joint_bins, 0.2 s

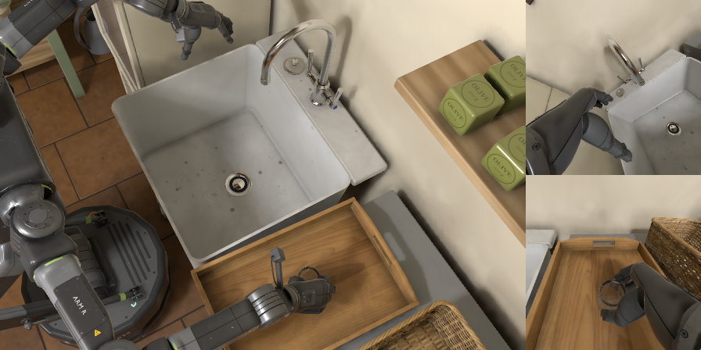R joints 73 87 -79 87 89 -35 42, 511 -536 351, 25 40 -88, 85 -53 0, 46, tips 16 15 125, 21 75 126, 4 76 126, -12 69 122, -28 70 109. L joints 108 15 -68 85 66 -102 63, 534 15 606, 0 0 -100, -100 0 0, 96, tips 15 12 123, 21 -106 124, 4 -106 125, -13 -107 122, -28 -104 102. Torso joints 253. Camera 213 -762 1585, 25 38 -89, 87 -49 3

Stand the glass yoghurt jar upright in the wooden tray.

128 128 128 128 128 128 128 83 128 121 130 128 133 129 128 130 129 128 128 128 128 128 128 128 128 128 128 128 128 128 255 128 128 128 128 128 128 128 128 128 128 128 128 128 128 128 128
